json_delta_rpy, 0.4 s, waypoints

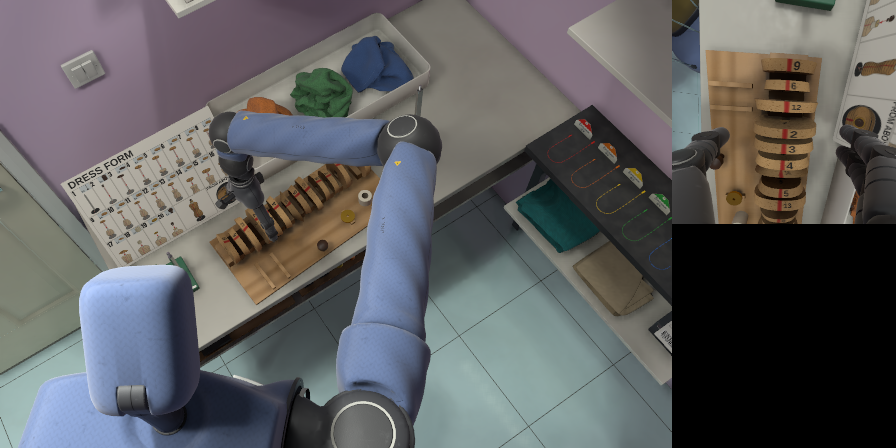R 706 153 127, 0 0 -100, 69 72 0, 143, tips 0 -83 177, 15 82 178, -15 82 178. Base. Camera -58 -271 1668, 44 12 -89, 16 -99 -5

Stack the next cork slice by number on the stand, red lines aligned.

{"arm": {"position": {"x": 0.8, "y": 0.7, "z": -8.0}, "rotation": {"roll": 1.0, "pitch": 0.7, "yaw": 0.0}, "grip": 0.88, "thumb": {"thumb_x": 0.0, "thumb_y": 6.0, "thumb_z": 0.0}, "index": {"index_x": 0.0, "index_y": -8.0, "index_z": 0.0}, "middle": {"middle_x": 0.0, "middle_y": -7.0, "middle_z": 0.0}}, "base": {"forward": 0.0, "left": 0.1, "turn_left": 0.0}}
